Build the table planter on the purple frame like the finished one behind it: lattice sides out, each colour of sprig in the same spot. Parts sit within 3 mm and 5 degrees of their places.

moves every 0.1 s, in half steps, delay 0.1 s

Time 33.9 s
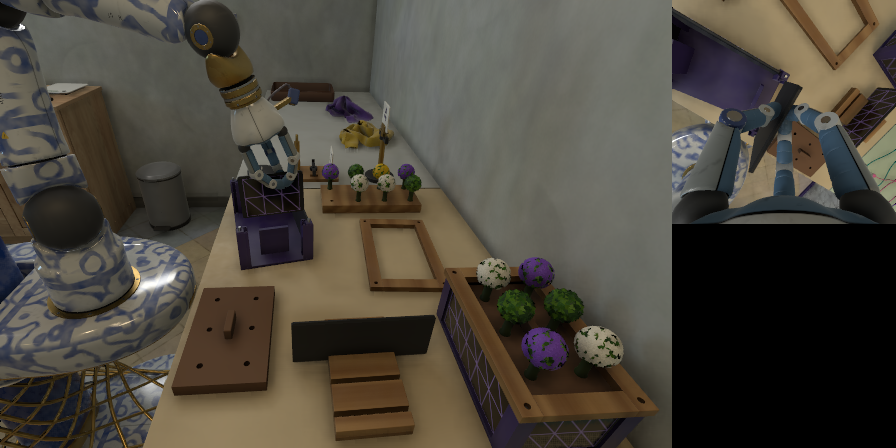C532 R477568394532594511529501404000t500489646i504504645m494504645e376500396

hold
hold
hold
R504510502499498503500
R507522503499496506500
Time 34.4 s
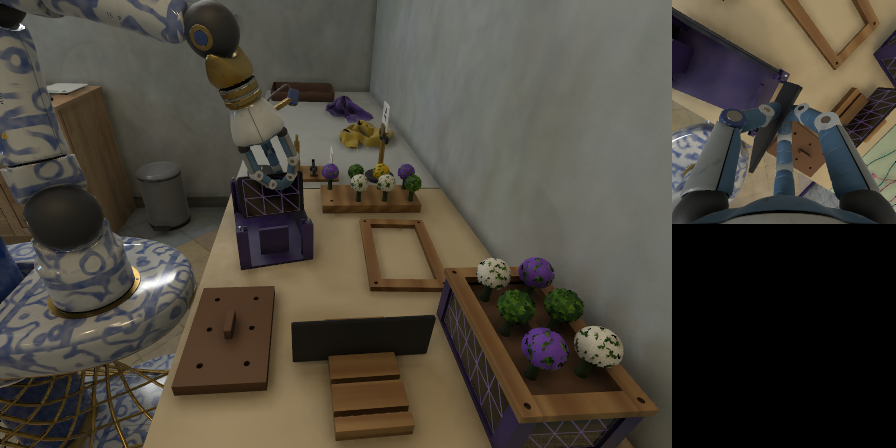C532 R477569394532594511530501405000t500489646i504504645m494504645e377499395

R506526501
R503524501
R500522500
R500520500
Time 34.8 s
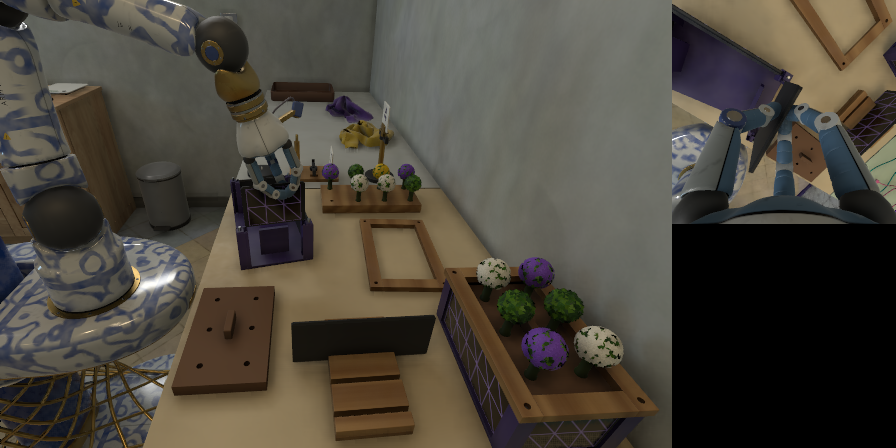C532 R478575395530595511531501405000t500489646i504504645m494504645e379499393

R500520500
R500518500
R500510500
hold
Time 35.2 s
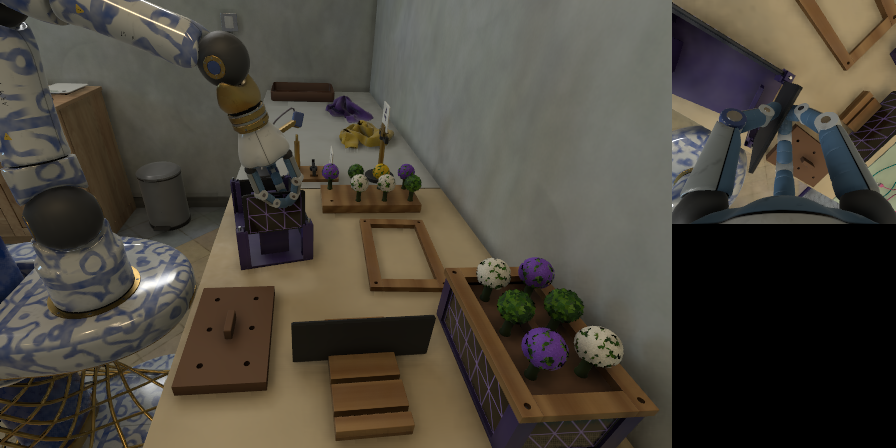C532 R478578395530595511531501405000t500489646i504504645m494504645e380499392

hold
R499518498
R500538500
R500552500
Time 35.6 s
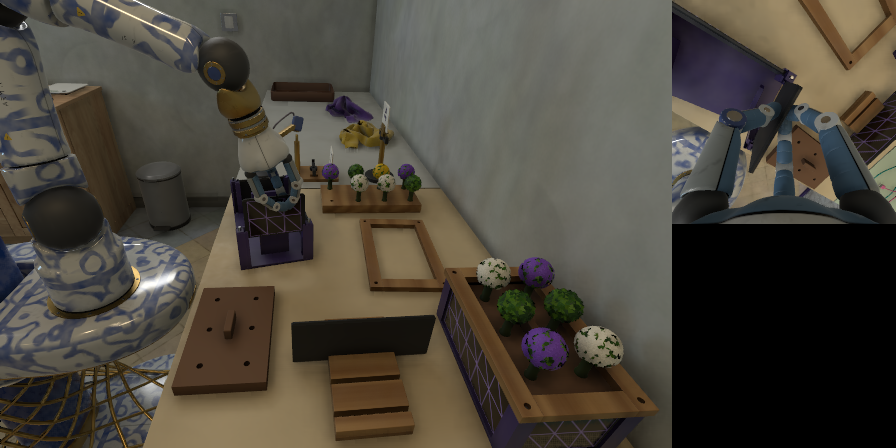C532 R478581394530595511531501405000t500489646i504504645m494504645e380499392

R500558500
R500554500
R500542500
R498528501
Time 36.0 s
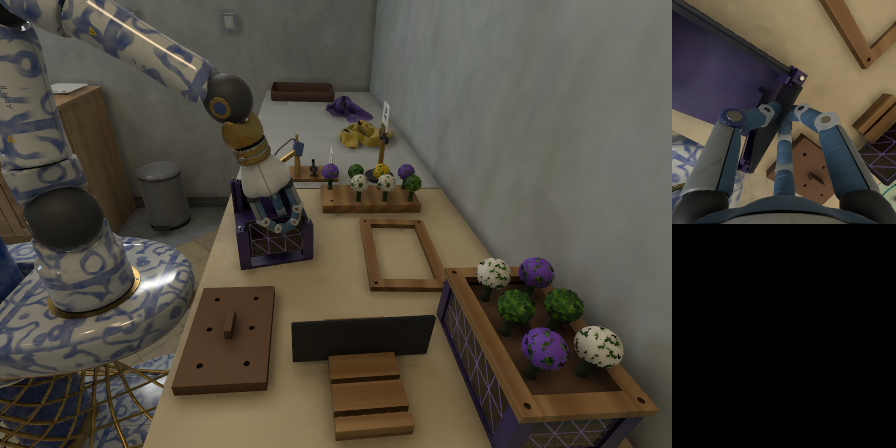C532 R478593394530595511531501405000t500489646i504504645m494504645e385498388

R498520501
R500510500
hold
hold
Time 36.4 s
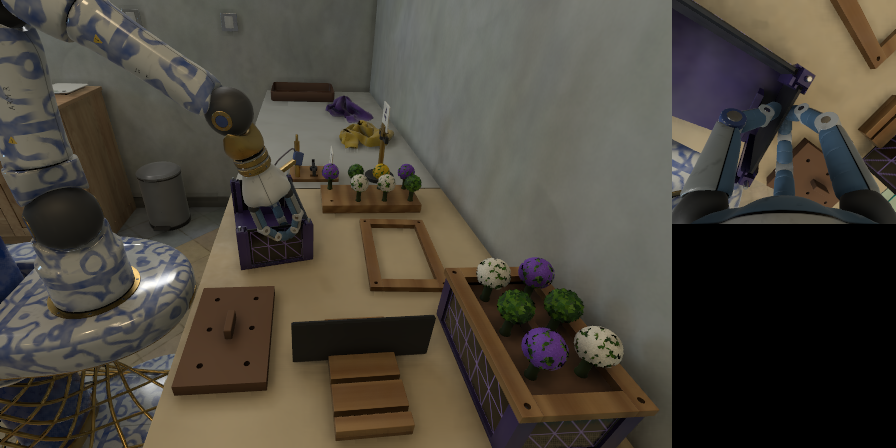C532 R478596395530595511531501405000t500489646i504504645m494504645e387498387

Rt500515492i483489487m517490488
R500498500t500500499i499500500m501500500
Rt500499500i501500500m499500500
R500498500t500499500i501500500m499500500
R500492500t500499500i501500499m499500499
R500482500t500498499i502501499m498501499
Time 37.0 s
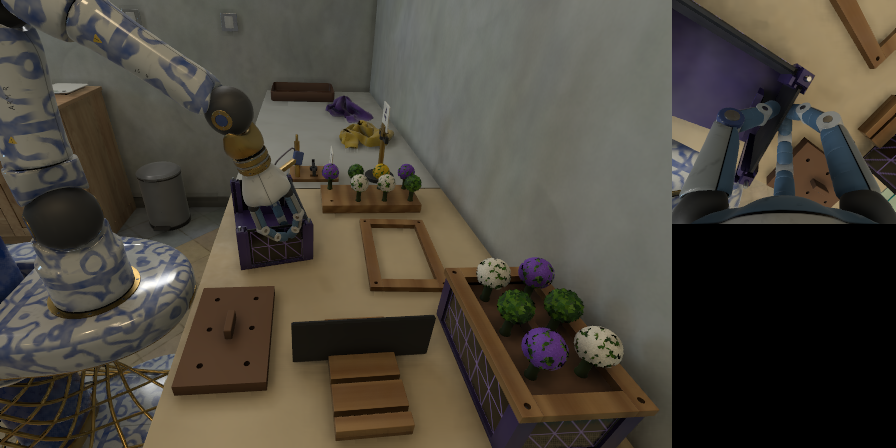C532 R478595394530595511531501405006t500486647i506506646m492506646e386498387

R500466500t500491500i511505500m492504500
R503448498t500487500i517508500m487506501
R512430485t500491500i514506501
R527420468500504500500t500497500i508503501
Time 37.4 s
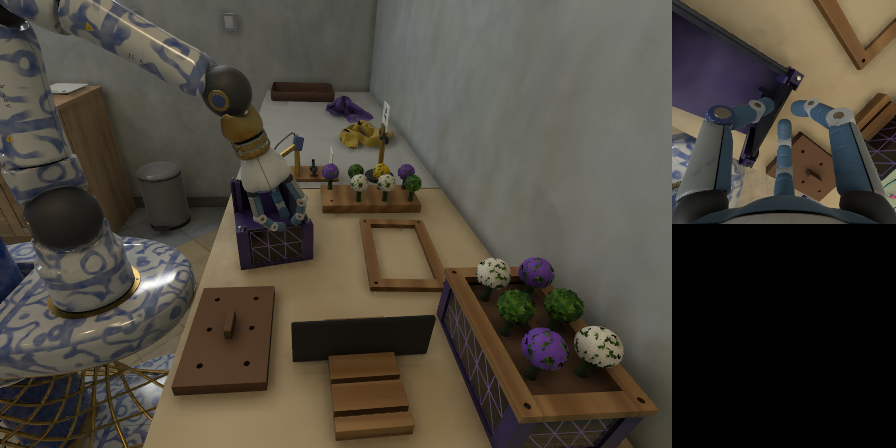C532 R479585393530595511531501405030t500475646i520512646m482511646e383498390

R548440442501506497500
R568468420501508494500
R576486408500510493500
R578494407500510493500
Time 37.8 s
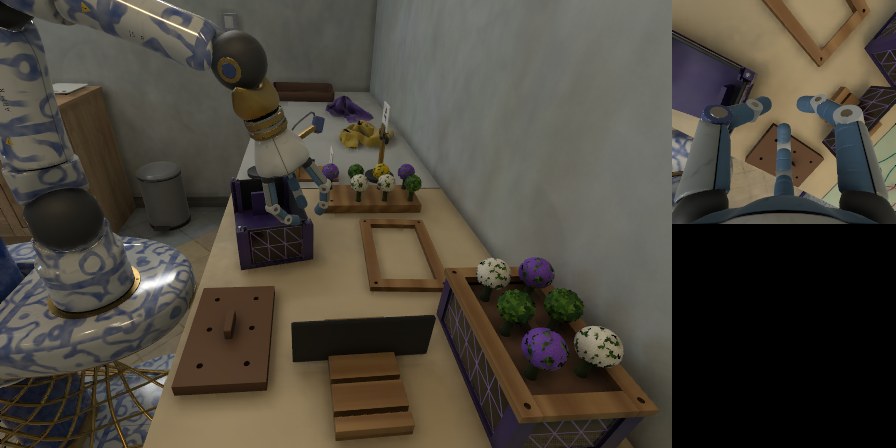C532 R492575378534594510525501403034t500475646i522513646m479512646e392498381

R578496407500510493500
R578498404500510493500
R578498407501510490500e559524429
R579498408501510490500
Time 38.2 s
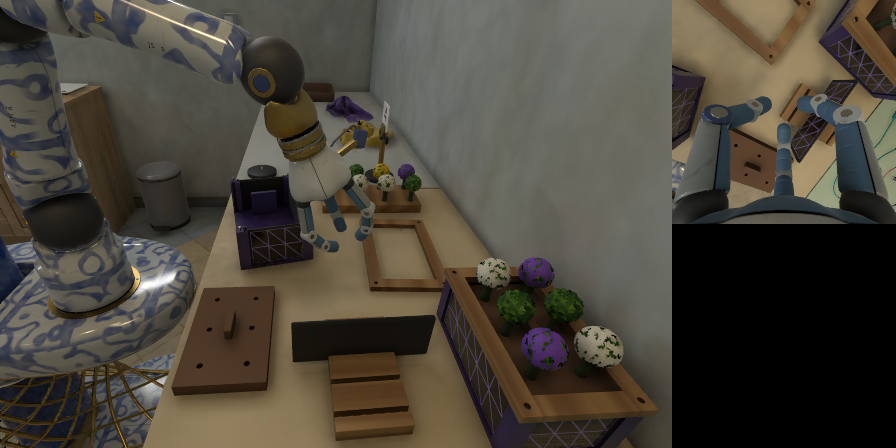C532 R507575360538592508520501402034t500475646i522513646m479512646e402501370

R576500408502510492500
R573510414500510493500
R559532433500508493500
R542552454
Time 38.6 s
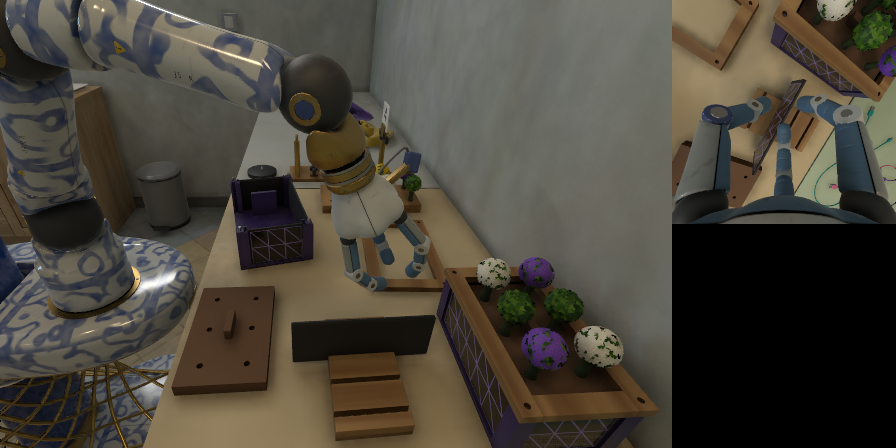C532 R522576341543590507513502401034t500475646i522513646m479512646e415508356

R523550473500502496500
R511540491
R502522499
R500510500
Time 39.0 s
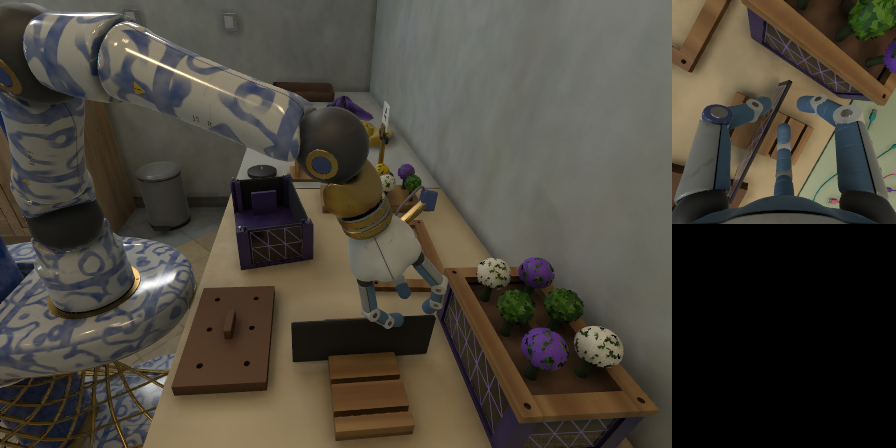C532 R527585336544589506511502401034t500475646i522513646m479512646e421513351

hold
hold
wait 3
R501506502t500504500i496498500m504498500
R501512502
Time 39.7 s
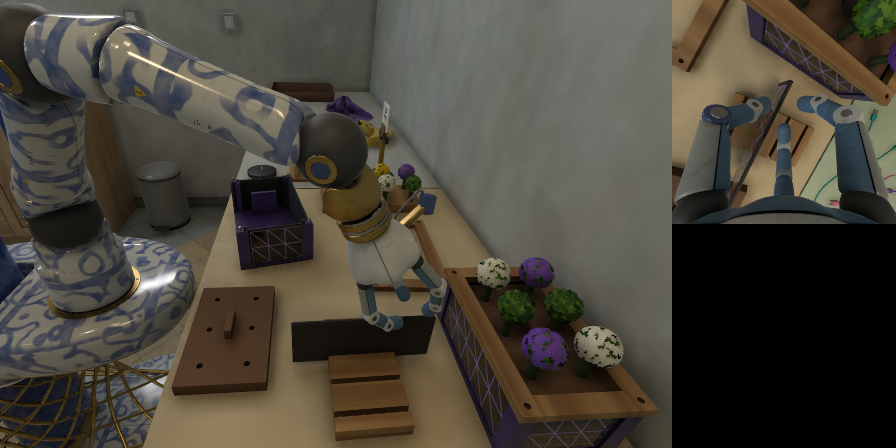C532 R527586336545589506511501401034t500475646i522513646m479512646e421513351

R501516502499502498500t500504500i496498500m504498500
R500516500t500504500i496498500m504498500
R500516500t500504500i496498500m504498500
R500518500t500504500i496498500m504498500
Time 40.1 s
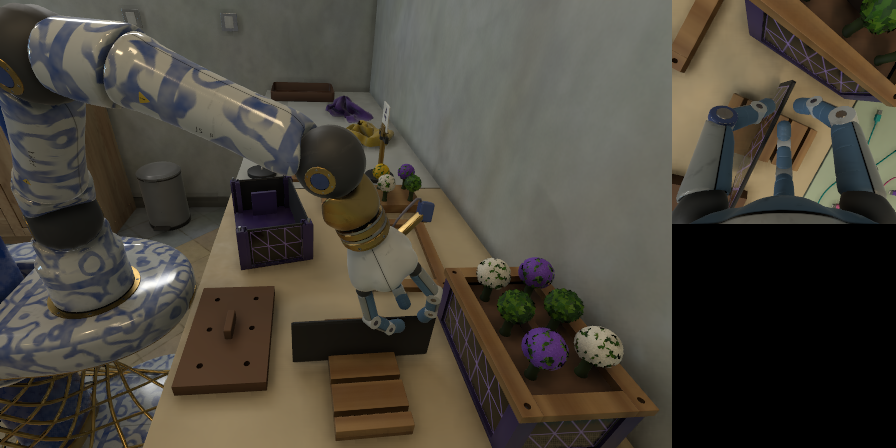C532 R527590336546589505510501401022t500481646i517510647m484509647e422513350

R501516502t500504500i496497500m504497500
R498514501t500504500i496497500m504497500
R500514500t500504500i496497500m504497500
R500512500t500504500i495498500m504498500
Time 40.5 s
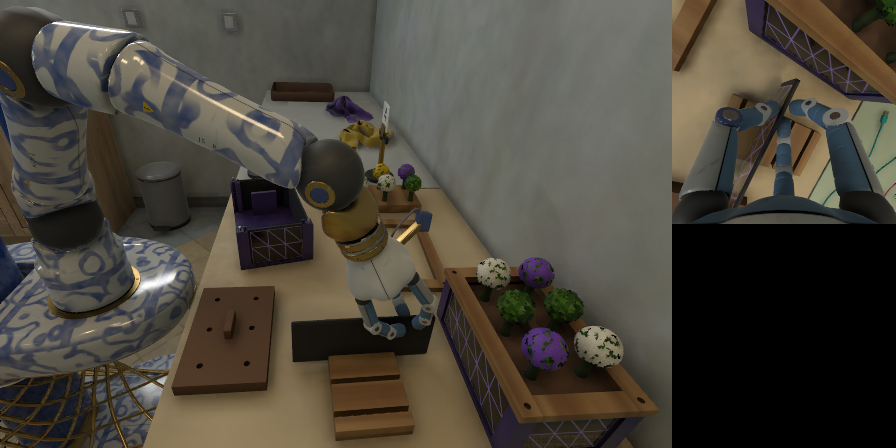C532 R527593337546589505510501401013t500486646i513507647m488507647e422514350

R500508500t500499500i495498500m505497500
R500504500t500499500i499500500m505497500
R500502500m505496500
Rt500501499i499498499m501498499
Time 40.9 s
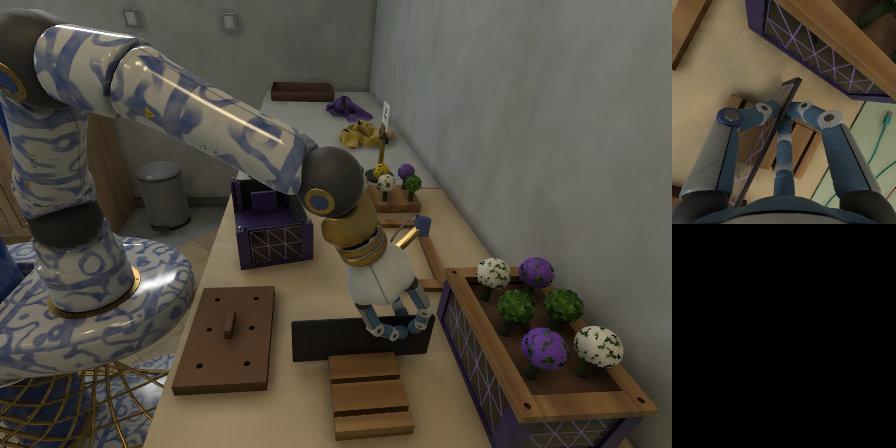C532 R527595337545589505510501401007t500485647i510506647m493505647e423514350

Rt500512494i485491491m513491490
Rt500523487i473484479m525485478
R500498500t500529482i468481470m532481469
R500486500m531482470
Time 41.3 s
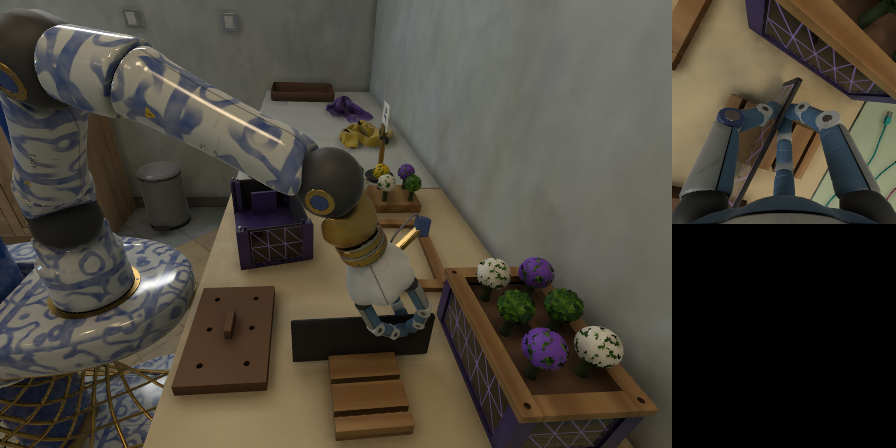C532 R527595337546589505510501401001t500487646i506504645m495504645e423514350

R500470500
R497446502500498500500m530481470
R490428511500494500500
R471422533500482500500e463476512
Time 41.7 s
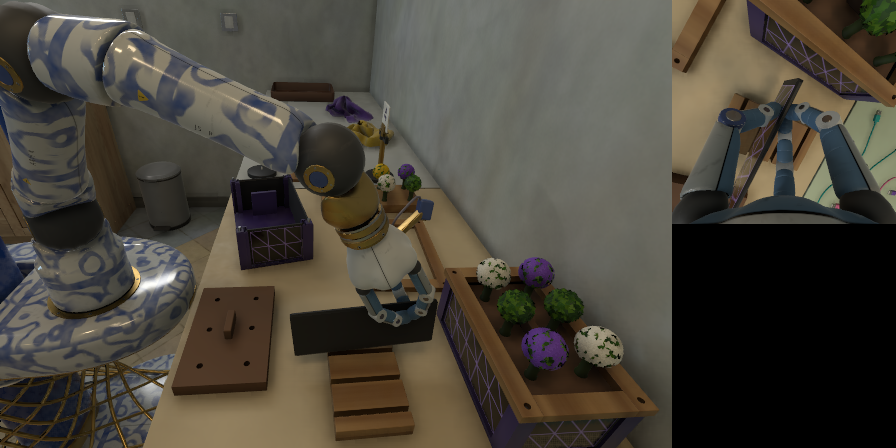C532 R527586337546589506511501401000t500488646i505504645m496504645e421513351

R449428557500468500500e448470515
R431446573501458502500
R422468586501452502500
R420478590501448502500
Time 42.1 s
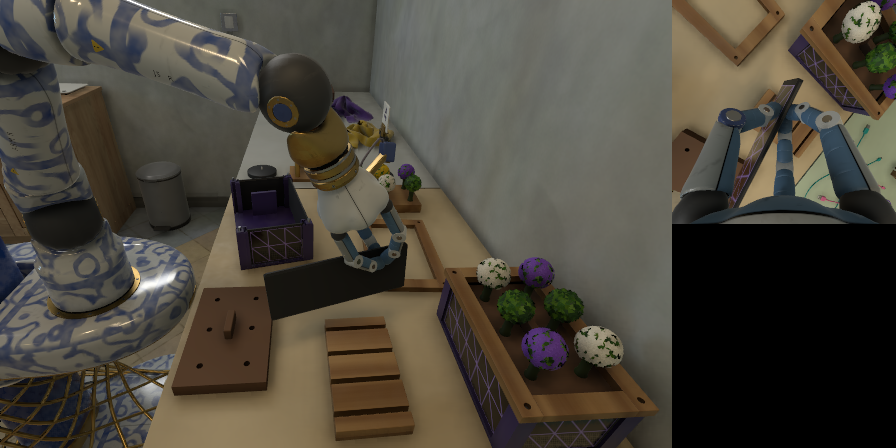C532 R515573350543589516535500406000t500488646i505504645m496504645e411507355

R418480591501448502500
R418480591501448502500
R418480591499448503500
R418480591499448503500
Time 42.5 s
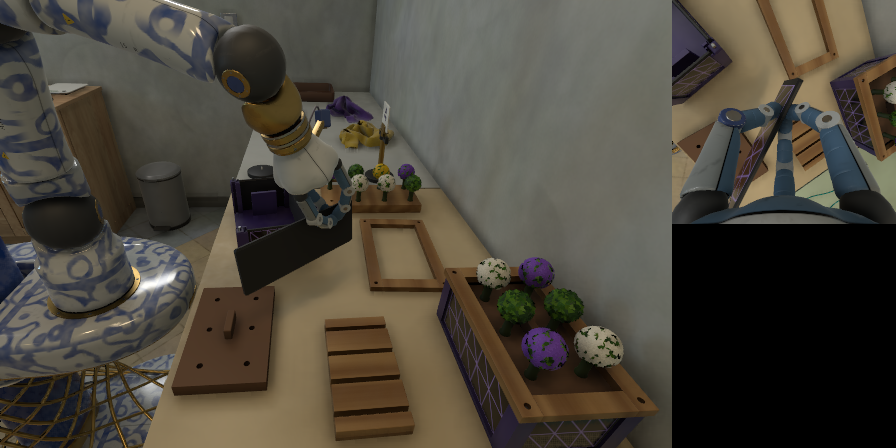C532 R497568370535589531567499426000t500488646i505504645m496504645e398501367

R418482591502448503500
R420480593502448503500
R421480592501448502500
R420480593501448502500e467504574
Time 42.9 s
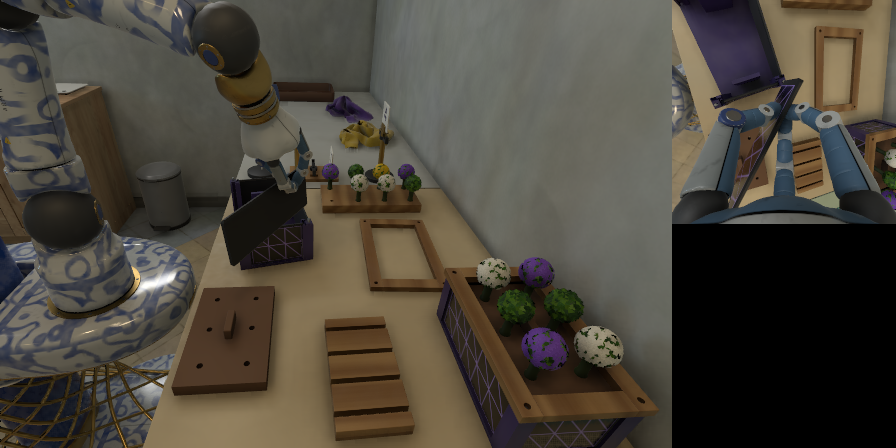C532 R478564393519589542592499460000t500488646i505504645m496504645e388498388

R418480591502448503500e467508567
R420480590502450503500
R421480592501450502500
R421482592501448502500
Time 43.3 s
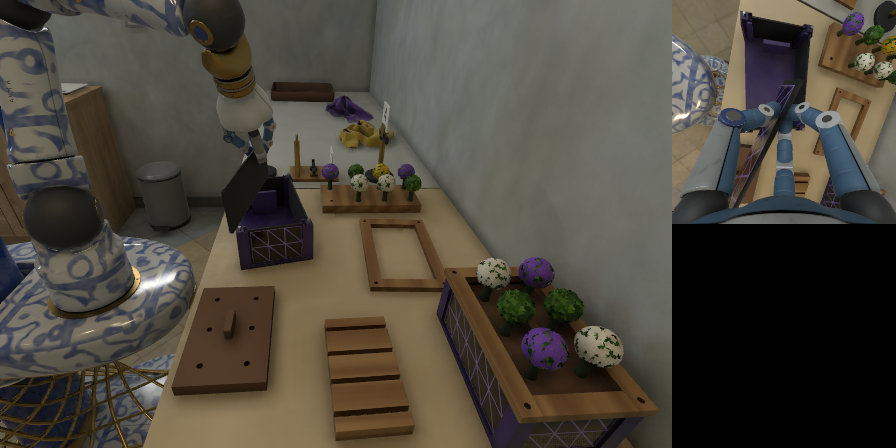C532 R460559412502589546600499496000t500488646i505504645m496504645e379501402

R423488588499450503500
R435514573499458503500e471508519
R452542555501470502500e482506512
R475548531501482502500e492502503
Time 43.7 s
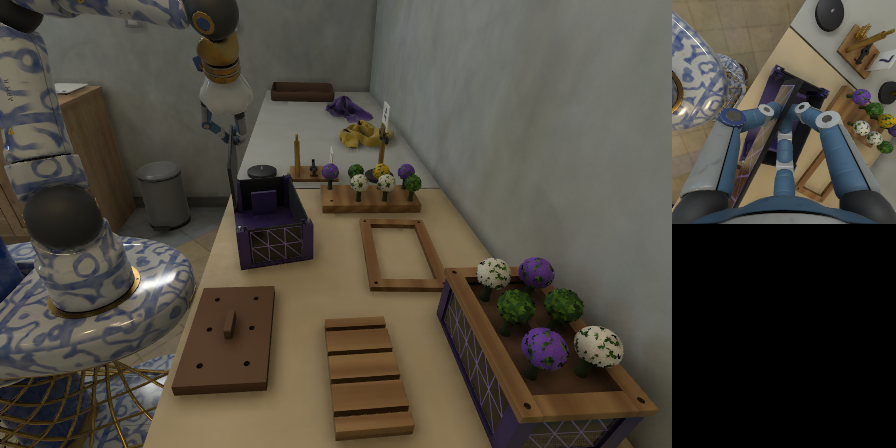C532 R447561427489589544597500524000t500488646i505504645m496504645e373502406

R489538509501492502500e502500499
R498522501
R500508500
hold
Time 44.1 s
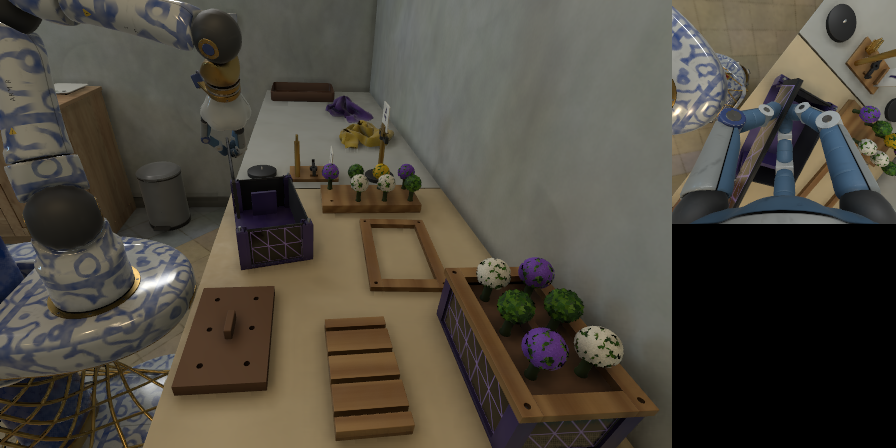C532 R445568430486589544596501529000t500488646i505504645m496504645e373503406

hold
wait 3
R499508503494500499500
R499518506490502499500
R499522506490502499500
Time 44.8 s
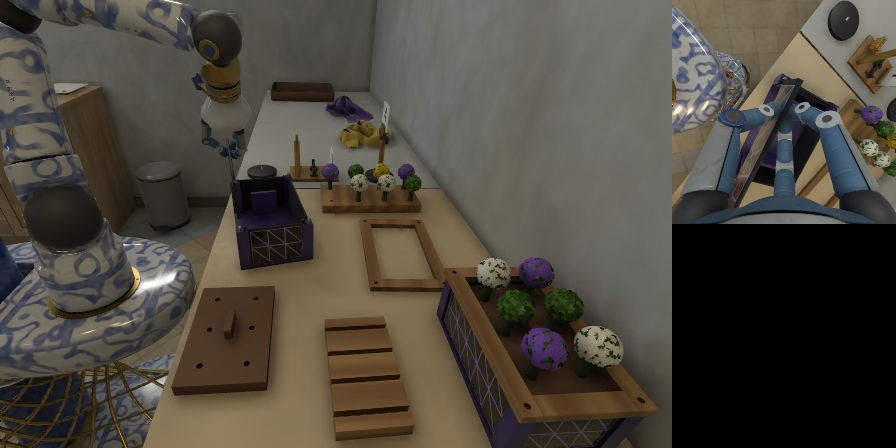C532 R445569430486590542596501529000t500488646i505504645m496504645e372503407

R501524502
R500524500
R500522500
R500520500
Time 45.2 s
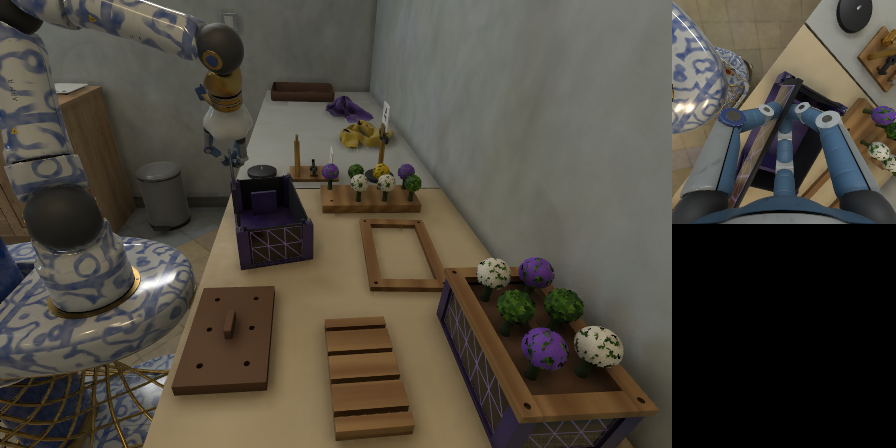C532 R445575430487591539596502528000t500488646i505504645m496504645e373503407

R500518500
R500510500
hold
hold
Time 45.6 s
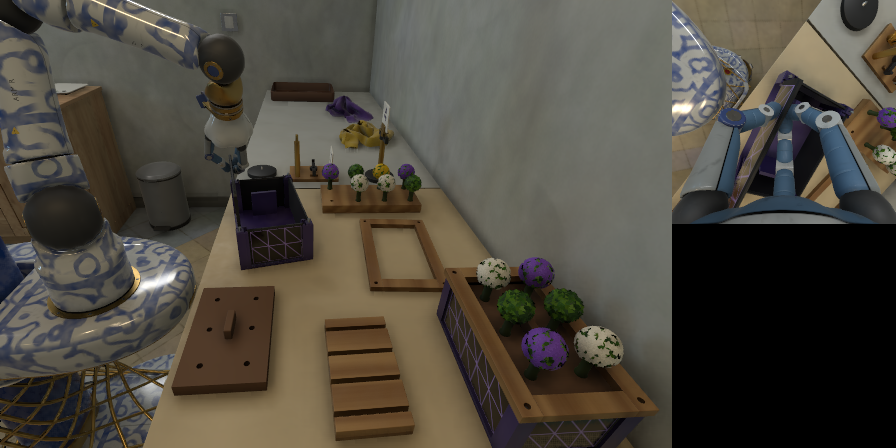C532 R445578431487591539596502528000t500488646i505504645m496504645e373503406

R500518500e503500505
R500538500
R500552500
R499558498
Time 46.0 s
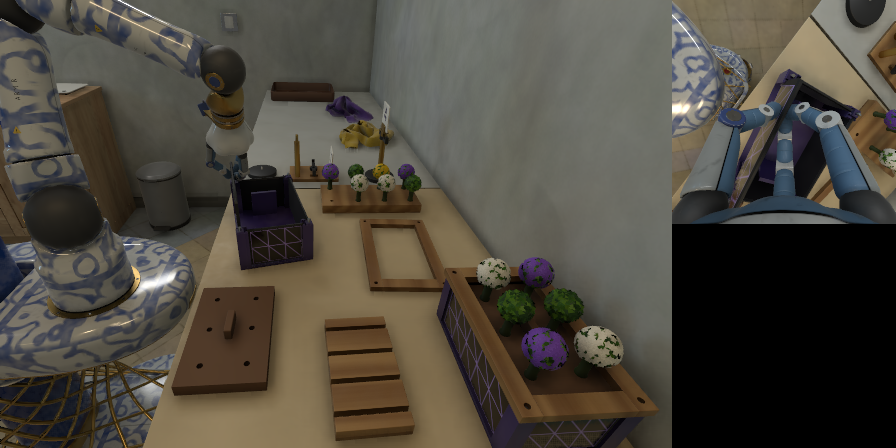C532 R445585431487591539596502528000t500488646i505504645m496504645e376502405

R500552500e520496487
R500542500
R500530500
R500518500i470482472
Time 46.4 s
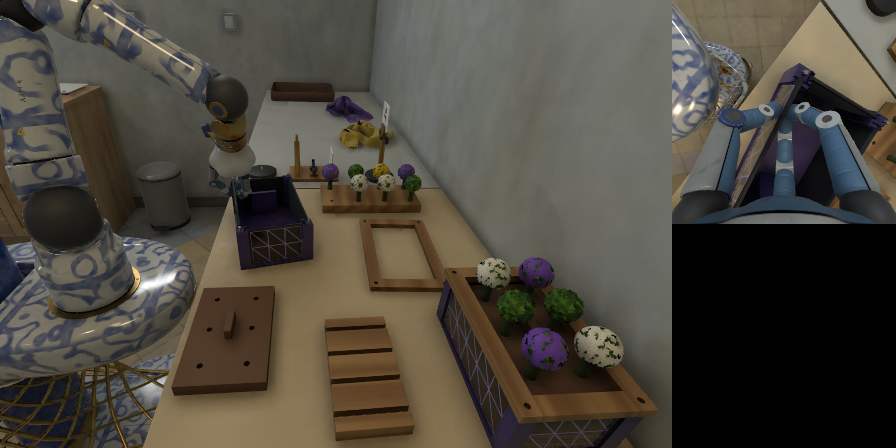C532 R445594430487591539596502528000t500488646i505504645m496504645e379501403

R500508500
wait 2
Rt500514492i483490488m517489487
Rt500499500i499500500m501500500
Ri501500500m499500500
R500498500t500499500i501501500m499501500
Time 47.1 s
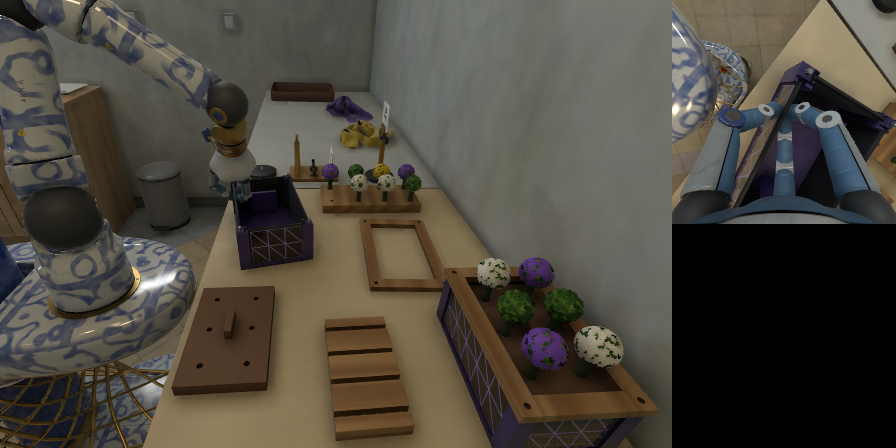C532 R445596430487591539596502528002t500487646i506504645m495504646e381501401

R500492500t500499499i501500499m499500499
R500480500t500498499i502501499m498501499
R500460500t500491500i509504500m490505500
R501440494t500485501i516508501m482509500
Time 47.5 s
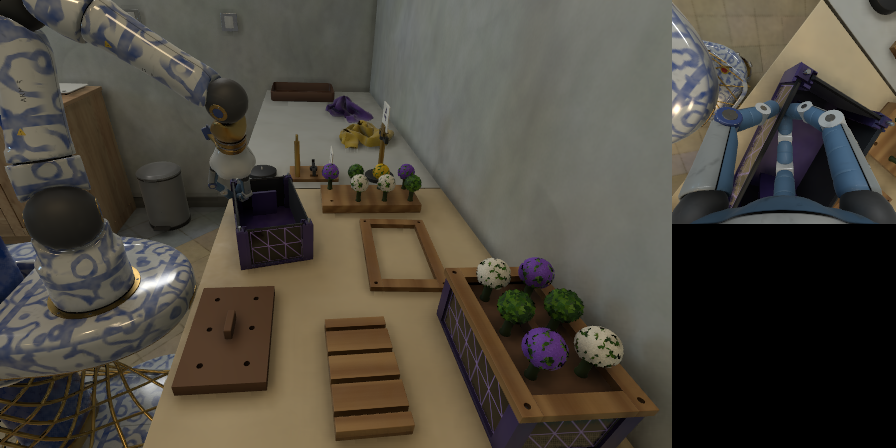C532 R445594430487591539596502528007t500485646i508506645m493506646e379501402

R505426468496502498500i515508502e471510528
R512426435491504494500t500494500e475510528
R519456404487508492500t500499500m495502501e492506513
R523488380485510491500i502501500e507500500
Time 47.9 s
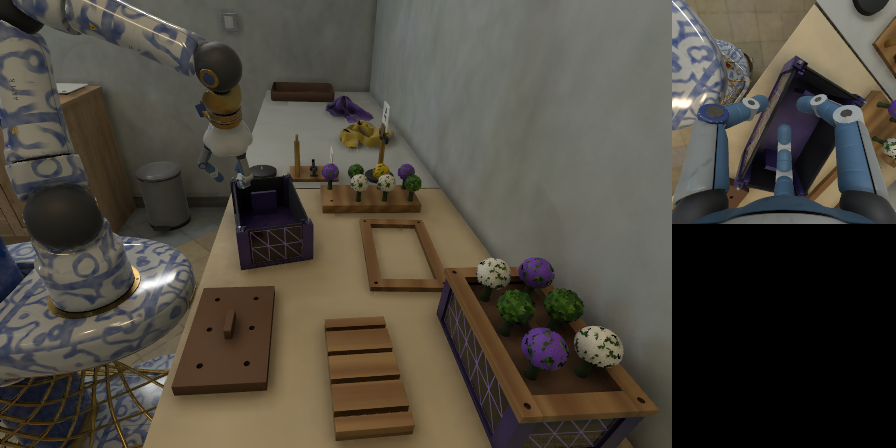C532 R446579424490593536596500527039t500471646i523513647m477514646e373503408

R524506372482510490500e516496495
R526510371481510489500e520494490
R525510369482510488500e522492483
R525510369482510488500e524492478
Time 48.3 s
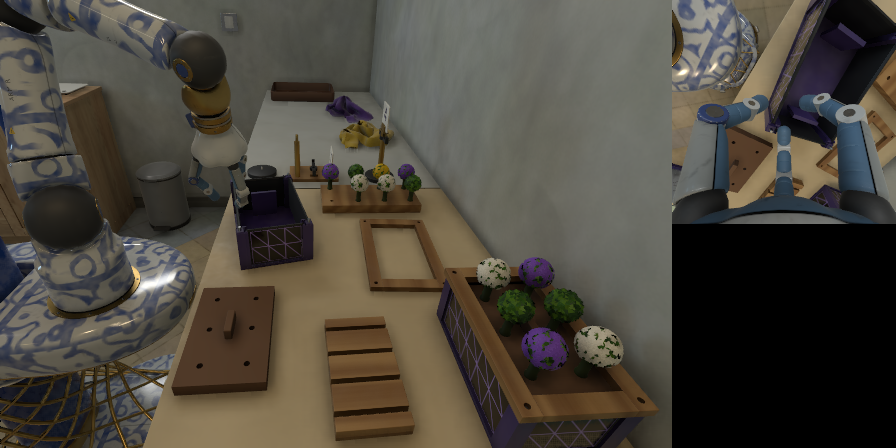C532 R452579394501597525598494519042t500471647i525514647m475515647e377502405

R525510369481512486500e525490472
R525512369481512486500e526490466
R526514371481510486500e526490459
R523520378482510488500e526492455
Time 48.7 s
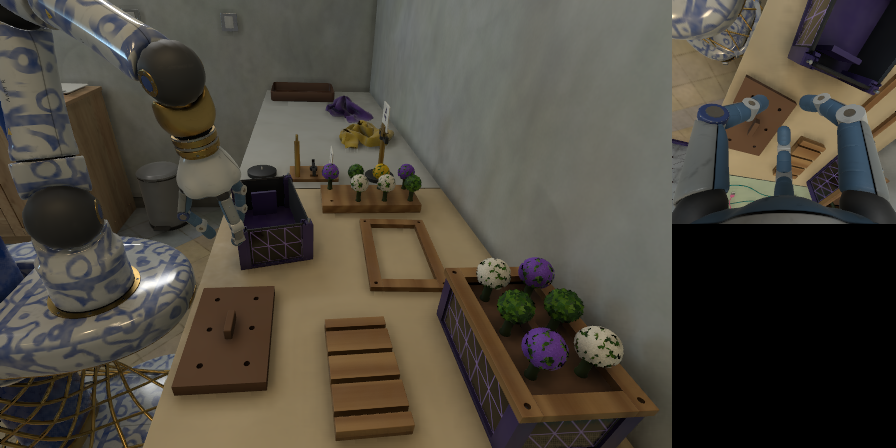C532 R458582366512598513598486513042t500471647i525515647m475515647e383500397

R517538398485510488500
R514558426489506490500
R509558459
R504546483496502498500
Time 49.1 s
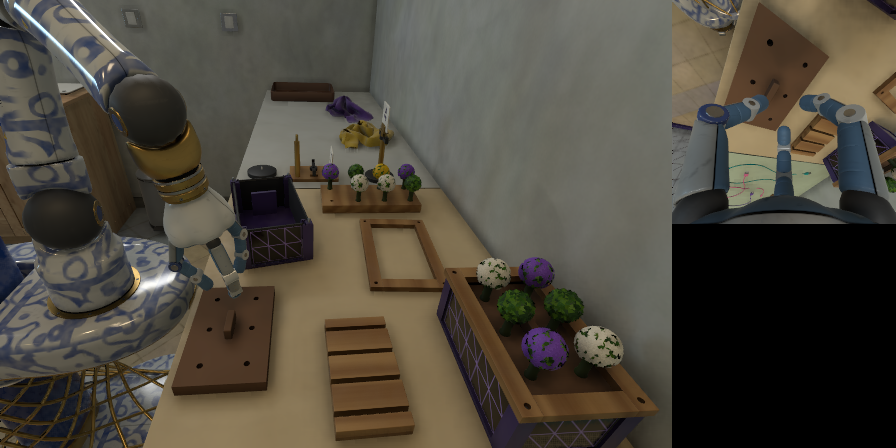C532 R462591347520598505598480509042t500471647i525514647m475515647e388498386

R500526496
R499510498
hold
hold
